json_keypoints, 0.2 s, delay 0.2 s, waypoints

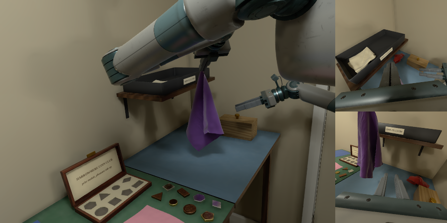R 575 -213 233, 66 67 -34, 71 -70 0, 25. L 582 -16 452, 77 -28 -57, -34 -94 -1, 2. Base. Camera -258 605 589, 85 -44 -30, -48 -87 -8
{"right": {"points": [495.5, -293.2, 274.2, 559.0, -197.3, 233.3, 591.0, -229.2, 233.4]}, "left": {"points": [489.2, 17.2, 520.4, 578.1, -26.3, 451.7, 585.7, -5.3, 451.8]}, "base": [0.0, 0.0, 0.000]}

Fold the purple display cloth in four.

{"right": {"points": [491.4, -276.7, 269.0, 553.8, -179.8, 228.0, 588.0, -213.7, 228.1]}, "left": {"points": [489.2, 16.4, 521.3, 578.5, -26.1, 452.6, 585.3, -7.3, 452.7]}, "base": [0.1, 0.0, 0.000]}
